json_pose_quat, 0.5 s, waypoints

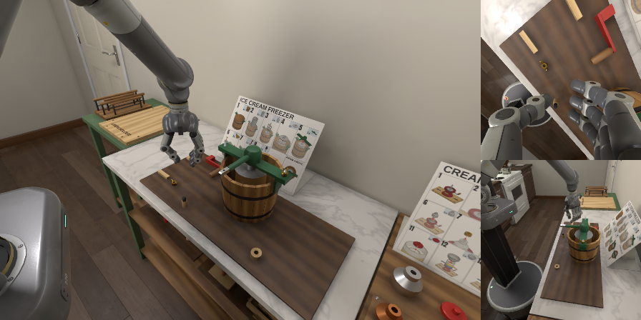R 485 363 162, 0 -1 -100, 94 -35 0, 30, tips 0 -27 176, 30 26 178, 0 26 178, -30 25 178. Base. Camera 274 -313 627, 46 69 -56, 85 -53 4
{"arm": {"position": [0.485, 0.363, 0.162], "rotation": [0.004, 0.820, 0.572, -0.004], "gripper": 0.030, "thumb": [0.000, -0.027, 0.176], "index": [0.030, 0.026, 0.178], "middle": [0.000, 0.026, 0.178], "ring": [-0.030, 0.025, 0.178]}, "base": [0.000, 0.000, 0.000]}

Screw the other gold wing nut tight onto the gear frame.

{"arm": {"position": [0.449, 0.418, 0.074], "rotation": [0.002, 0.670, 0.743, 0.001], "thumb": [0.000, -0.027, 0.175], "index": [0.030, 0.025, 0.178]}}
